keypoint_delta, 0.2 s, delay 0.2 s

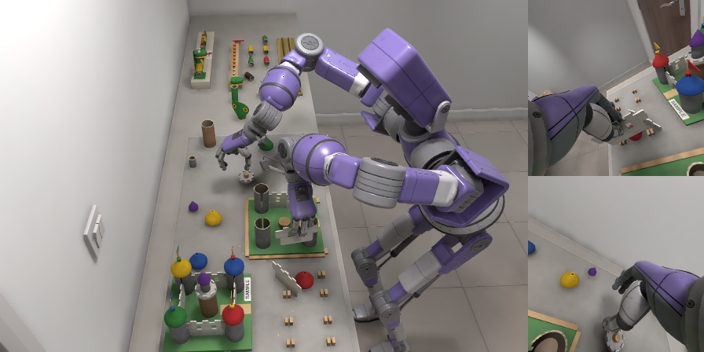R -107 986 1069, 1 100 0, -99 1 13, 56, tips 15 11 124, 24 82 126, 6 82 125, -10 41 66. L 75 952 777, 0 100 -4, -21 4 98, 0, tips 15 -39 125, 24 -52 126, 7 -53 125, -10 -41 58. Base. Camera 1976, -1 69 72, 100 2 0

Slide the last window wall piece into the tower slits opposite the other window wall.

R459501598503500494496499505t500500500i500500500m500499500r500500500 L479499562502499498497499498t501492498i499504499m500503499r500500500 B500500500
